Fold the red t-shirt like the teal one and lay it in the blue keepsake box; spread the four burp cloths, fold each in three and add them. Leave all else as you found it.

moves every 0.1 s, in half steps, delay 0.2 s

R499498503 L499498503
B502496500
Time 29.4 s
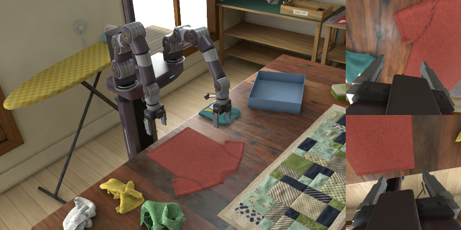C534 R456762602499600501431500428094e443638620 L543774624500600501431501428094e518667664

B507485500
B513470500
B518458500
B522450500
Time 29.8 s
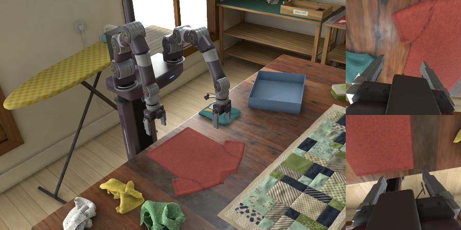C534 R455762597499600500431499428094e441639614 L541774620499600500431500428094e516667658

B524447500
B523449500
B518458500
B513471499
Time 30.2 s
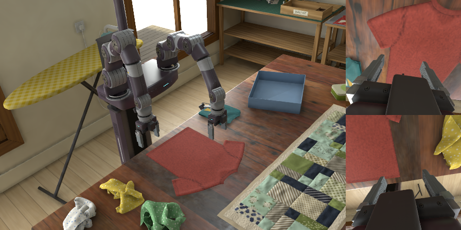C534 R447763576499600501431501428094e435639597 L533774598500600501431501428094e510667642

B507485499
hold
hold
hold
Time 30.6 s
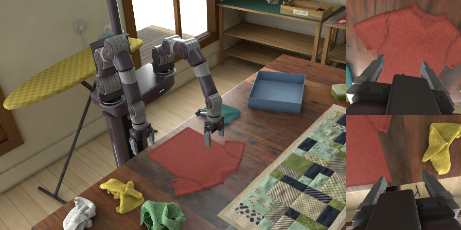C534 R443763565500600501431501428094e430638584 L529774587500600501431501428094e505666628

hold
hold
hold
hold
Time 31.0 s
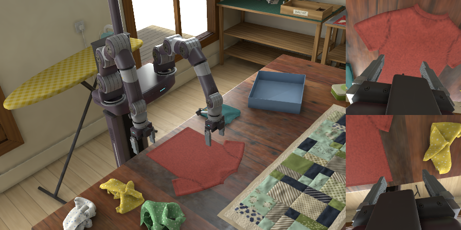C534 R443762566499600501431500428094e430639584 L530774588500600501431501428094e505667628

hold
R517510538500500500494 L515502519500496500494
R535524572500500500489 L532506532500490500489
R545530590 L540508539500488500500
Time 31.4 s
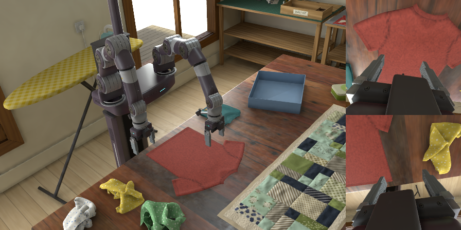C534 R444763568499600501431500428088e432639585 L530774589500600501432501427089e506666629

R545532591499500498494 L540510539498488501494
R545532590 L537510538497488499500
R545532590499500498494 L536512536499488498494
R546530589 L533514535502488499500
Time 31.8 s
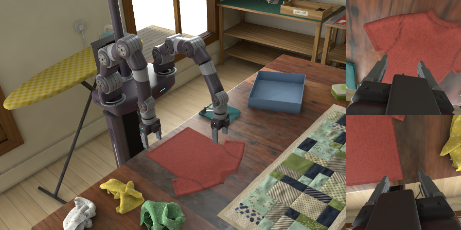C534 R453770586500600500431500428077e445644592 L539777597499600500438500421077e512667633

R550528587500500500495 L533516534500488500495
R554528586 L531516534499488498500
R554528586501498497494 L528516533499488498494
R555530585 L527518532500488500500
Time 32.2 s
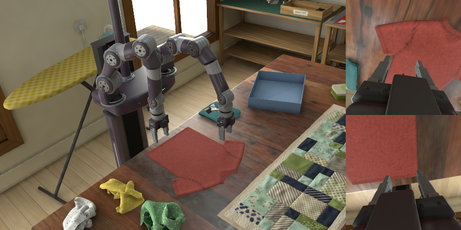C534 R463778604499600499430499428066e458650606 L546780604500600500446500416066e517669636

R555530585501500497493 L529518531500488500493
R557532584 L528520529500488500500
R557532584504502498493 L526520528499486498493
R553528575 L520520526501486497500
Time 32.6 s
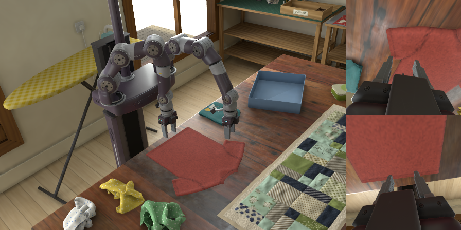C534 R473785621499600498431498428053e467658622 L552785610499600500453500412053e522672639

R547524566502502499500 L516518521502488499500
R540520555 L513514518500490500500
R524512533 L507508510
hold
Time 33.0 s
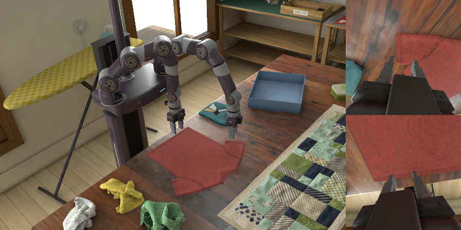C534 R482792635499600499430499429046e474664634 L556789615500600500461500408046e525676641

R503496501501500497493 L497498499500500500493
R509500511 L499500503500498500500
R517512528 L506508508500494500500
R526518539500502500500 L510514513500492500500
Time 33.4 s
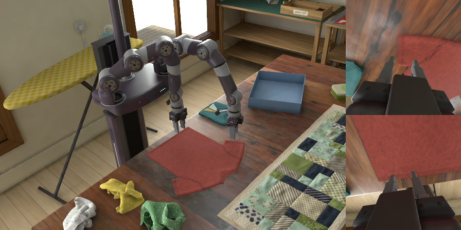C534 R484792637500600500430500429039e474665635 L557790615500600500462500407039e526676642

R530518542 L511516515500492500500
R523512531 L507510510
Re502510510 L499502503501498497500e496510506
Re500500504 Le488512508
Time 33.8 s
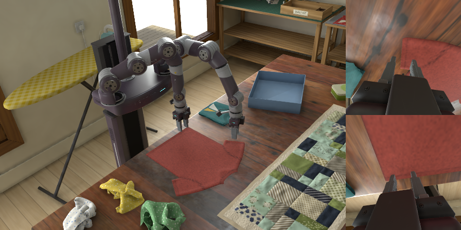C534 R489796644500600501429501429039e476670640 L559793618499600500467499406039e528679643

Re500498500 Le487514510
Re500498500 L498496501e488516512
R508504514500500500493e501500502 L502502505500498500493e492518512
R530520543e502508505 L510516513500492500500e503524512
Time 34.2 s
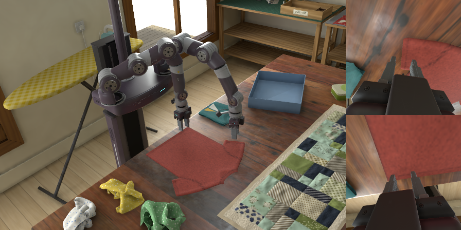C534 R489796645500600500429500430039e476670641 L559793618500600500467500405039e525681645

R541528556500502500500 L513524518500488500500
R526520539
hold
L496498500
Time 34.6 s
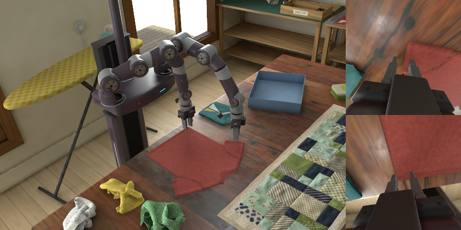C534 R496801653499600500428499430032e476676647 L561796621500600500473500404032e526685647

hold
hold
R498498501
hold
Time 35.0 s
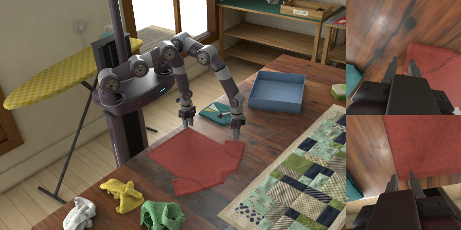C534 R495801653500600500428500430032e476676647 L561796621500600500473500404032e526685647

hold
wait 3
L497496499
R496498500 L496494500
L496496500
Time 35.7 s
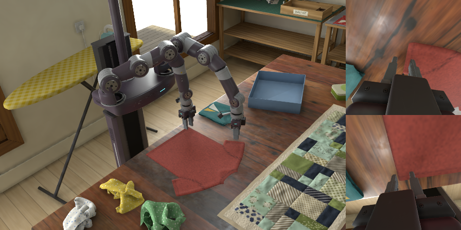C534 R496801653500600500428500430032e476676647 L561796621500600500473500404032e526685647

hold
hold
R493510499
R488520497
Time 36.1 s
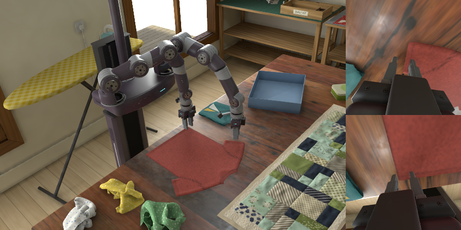C534 R495801653500600500428500430032e476676647 L561796621500600500473500404032e526685647

R490520498
R496512500
R497508499
R497504499
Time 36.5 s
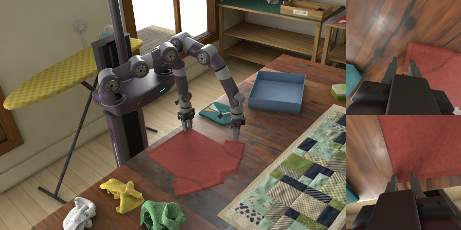C534 R494804653500600500428500430032e477679647 L561796621500600500473500404032e526685647

hold
hold
R498500501
R498502501
hold
R497502499
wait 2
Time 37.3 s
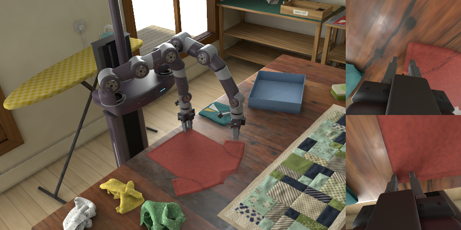C534 R494805653500600500428500430032e477680647 L561796621500600500473500404032e526685647

R495502498500500500495
R494502496500500500490
R494502496
R494502496499500498495
R493502494
R493502494500500500495
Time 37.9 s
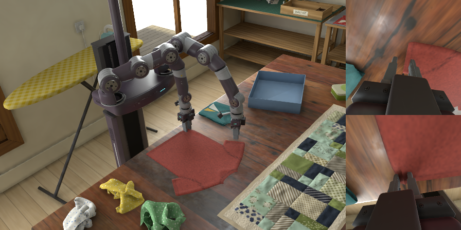C534 R493805652500600500428500430017e477679647 L561796621500600500473500404032e526685647

R491502495
R491502495500500500494
R490502493500500500494
R490502493
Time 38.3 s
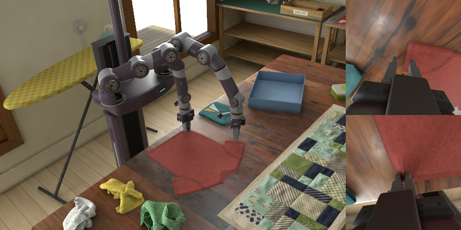C534 R493805651500600500428500430005e477679646 L561796621500600500473500404032e526685647

R493502494
hold
hold
R495502498
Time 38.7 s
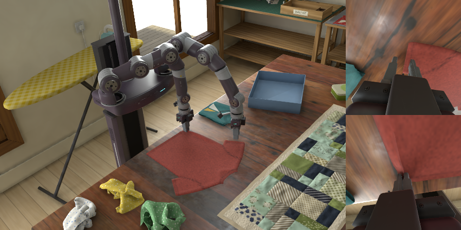C534 R492805651500600500428500430005e478679646 L561796621500600500473500404032e526685647

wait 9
R496502500502500499500
R496494500507500492500
R497486497512500488500
R497484497517500484500
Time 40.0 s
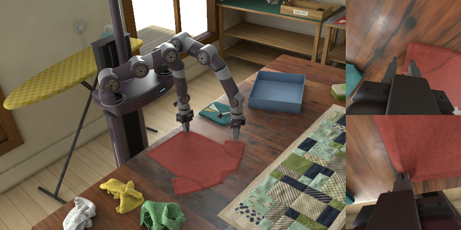C534 R492805650501600501428501430005e478678645 L561796621500600500473500404032e526685647

R494486496523500483500 Le502500499
R490488498528498485500
R489494500529498487500e457510447
R488502499522498486500
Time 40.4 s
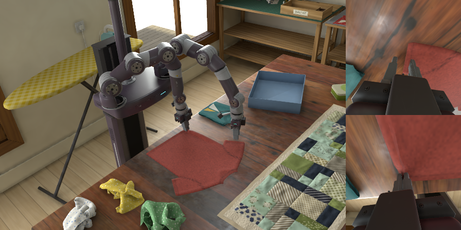C534 R493801650513599508429515431005e475675640 L561795621500600500473500404032e526685647

R488490497517500484500e451506465
R488490497512500488500
hold
R497502499501500497500 L500500500
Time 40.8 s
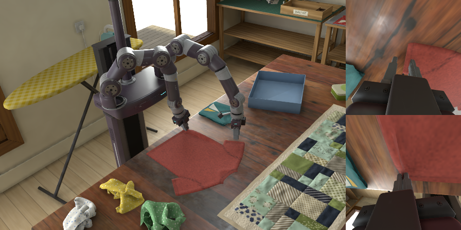C534 R491801650522595523432532434005e468677634 L561796621500600500473500404032e525685647

hold
hold
hold
hold
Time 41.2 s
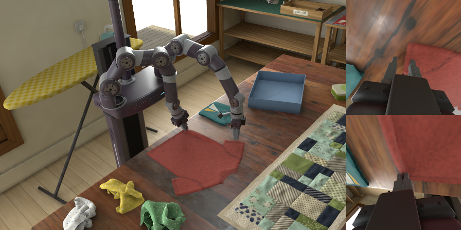C534 R491801650524594524433534434005e467678633 L561796621500600500473500404032e525685647

hold
L488512483
L478524466500498500500
L477528464
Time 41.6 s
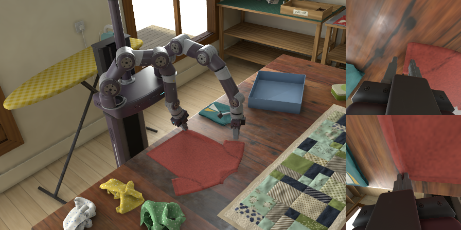C534 R491801650524594524433534434005e467678633 L560797619500600500473500404032e525686646

L486522473500498500500
L491518484
L495514494
L497512499497500499500
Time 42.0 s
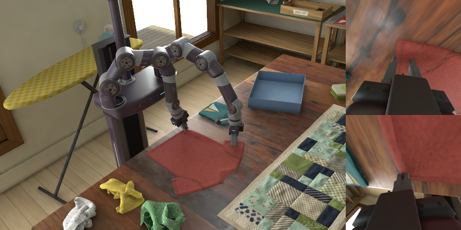C534 R491801649524594524433534434005e467678633 L557803614500600501474501403032e524692642

L497510499
R497498499 L497510499
hold
L497512499
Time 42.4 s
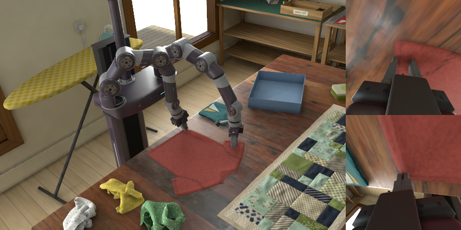C534 R491801650524594524433534434005e467678633 L557804613500600500474500403032e524693642

hold
hold
L496508500
L496504500
L497502499
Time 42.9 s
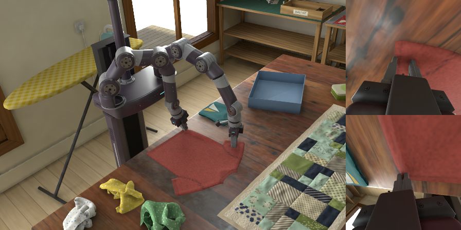C534 R491801650524594524433534434005e467678633 L557804613500600500474500403032e524694642

hold
hold
hold
L495504498
L495504494500500500494
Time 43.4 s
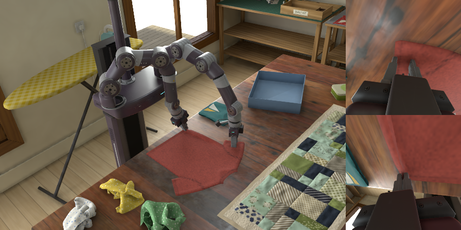C534 R491801649524594524433534434005e467678633 L557804613500600500474500403032e524693642

L495504494
L495502494500500500490
L493502494
L495504494498500501494
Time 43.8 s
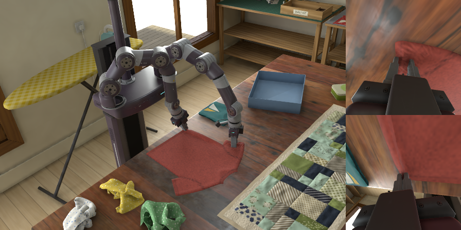C534 R491801649524594524433534434005e467678633 L557804612500600500474500403022e523694641

L496504495
L496502495500500500495
L494504492
L494504492
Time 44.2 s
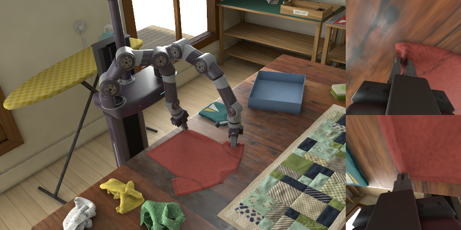C534 R491801650524594524433534434005e467678633 L557804611500600500474500403011e523694640

L495502494
L497504497498500501494
L497504499498500501494
L496504502500500500500
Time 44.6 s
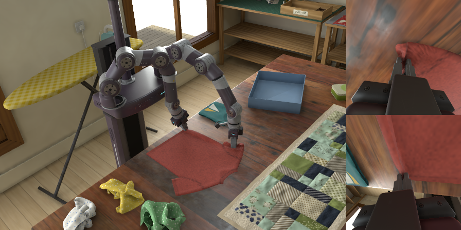C534 R491801649524594524433534434005e467678633 L556804609500600500474500403004e523694640

hold
hold
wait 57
R497496499504500498500 L495490498499504498500
R497494497505500496500 L493476494499510498500
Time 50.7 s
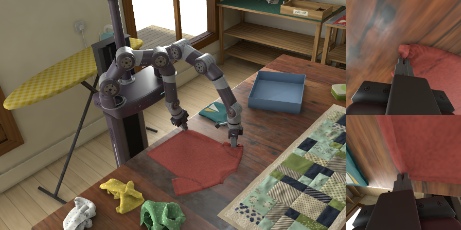C534 R491801649524594524433534434005e467678633 L556804609500600500474500403004e523694640

R494492496505500496500 L491466491501512497500
R492492497506500493500 L487464490500512496500
R494492496506500493500 L486462489500514496500
R493492494506500495500 L483460486500516496500
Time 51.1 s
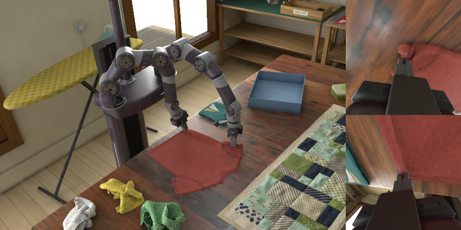C534 R490800649526593527433538436005e467677631 L555799608502600500468501405004e521689639

R491492495506500495500 L478458481502516495500
R490492493506500493500 L475460478503516497500
R490492493506500493500 L472464477501516497500
R490492493505500496500 L472466477500516496500
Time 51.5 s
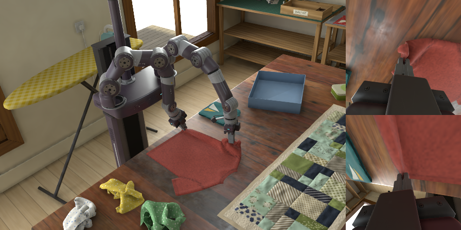C534 R489799648529591531435543437005e466677629 L552792605505600500459502409004e517683638

R491494495505500496500 L472472477502516495500
R491496495506500495500 L472478477502516495500
R491496495506502495500 L471482476503516497500
R490496493506502495500 L471482476503516497500
